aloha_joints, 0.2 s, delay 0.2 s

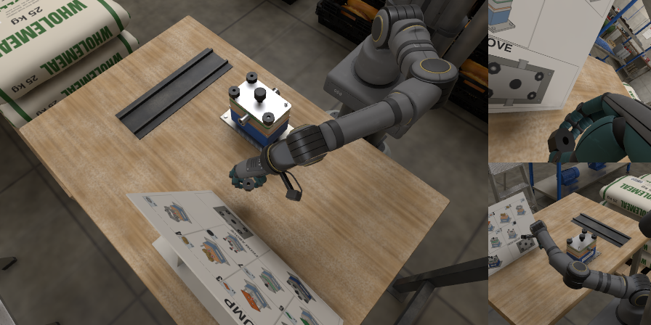R joints -48 74 -86 70 52 61 37, 626 -1 915, 0 0 -100, 59 -81 0, 23, tips 13 22 104, 20 58 105, 5 57 104. Torso joints 488. Base. Camera 825 200 1603, -30 -32 -90, -70 72 -2
[-0.835, 1.283, -1.505, 1.224, 0.910, 1.066, 0.641, 0.28, 0.013, 0.022, 0.104, 0.020, 0.058, 0.105, 0.005, 0.057, 0.104, 0.488, 0.000, 0.000, 0.000]

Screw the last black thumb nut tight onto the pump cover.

[-0.945, 1.058, -1.476, 1.486, 0.974, 0.887, 0.130, 0.09, 0.014, 0.035, 0.101, 0.019, 0.051, 0.104, 0.006, 0.052, 0.103, 0.487, 0.000, 0.000, 0.000]
